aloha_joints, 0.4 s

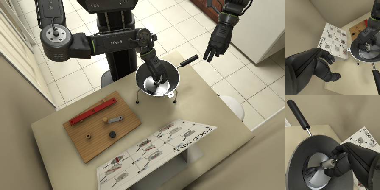R joints 82 -1 -106 104 39 -69 81, 388 170 143, 4 -3 -100, 78 62 1, 39, tips 12 13 105, 20 65 106, 5 65 105, -8 34 55, -19 33 49. L joints 112 95 -102 123 96 -62 -4, 416 348 305, 0 0 -100, -85 53 0, 36, tips 12 -15 105, 20 -64 105, 5 -64 106, -8 -34 56, -18 -33 50. Torso joints 803. Base. Camera 849 50 857, -47 5 -88, 13 99 -1
[1.947, 1.664, -1.783, 2.151, 1.674, -1.084, -0.077, 0.45, 0.012, -0.015, 0.105, 0.020, -0.064, 0.105, 0.005, -0.064, 0.106, -0.008, -0.034, 0.056, -0.018, -0.033, 0.050, 1.435, -0.026, -1.854, 1.820, 0.681, -1.209, 1.412, 0.48, 0.012, 0.013, 0.105, 0.020, 0.065, 0.106, 0.005, 0.065, 0.105, -0.008, 0.034, 0.055, -0.019, 0.033, 0.049, 0.803, 0.000, 0.000, 0.000]

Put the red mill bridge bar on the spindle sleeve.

[1.952, 1.662, -1.777, 2.151, 1.679, -1.093, -0.074, 0.45, 0.012, -0.015, 0.105, 0.020, -0.064, 0.105, 0.005, -0.064, 0.106, -0.008, -0.034, 0.056, -0.018, -0.033, 0.050, 1.564, 0.052, -1.773, 1.917, 0.818, -1.237, 1.388, 0.48, 0.012, 0.014, 0.105, 0.020, 0.065, 0.106, 0.005, 0.065, 0.105, -0.008, 0.034, 0.056, -0.018, 0.033, 0.050, 0.800, 0.000, 0.000, 0.000]
